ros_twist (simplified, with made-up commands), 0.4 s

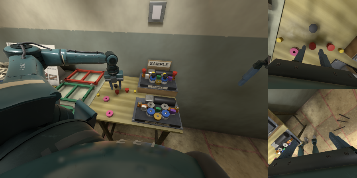R 546 -194 263, 0 0 -100, 0 -100 0, 110. L 391 407 63, 0 0 -100, 65 -76 0, 45. Base. Camera 96 48 479, 59 42 -69, 58 -81 0

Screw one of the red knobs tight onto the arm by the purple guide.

right_twist: {linear: {x: 0.000, y: 0.000, z: 0.000}, angular: {x: 0.00, y: 0.00, z: 0.00}}
right_gripper: {position: 0.110}
left_twist: {linear: {x: -0.001, y: 0.002, z: -0.025}, angular: {x: 0.00, y: 0.00, z: 0.00}}
left_gripper: {position: 0.045}
cmd_vel: {linear: {x: 0.000, y: 0.000}, angular: {z: 0.000}}
